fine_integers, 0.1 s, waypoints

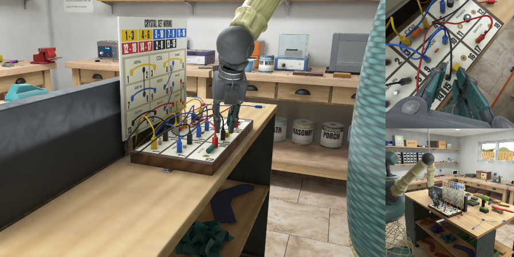R 563 -147 960, 28 -30 -91, -76 -65 -2, 24. Base. Camera 52 684 1219, 57 -77 -27, -80 -60 2
56322,-14697,96028,26600,-12242,5807,2410,0,0,0

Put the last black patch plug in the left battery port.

54525,-12295,101028,27261,-12611,3884,2410,-17,0,-8
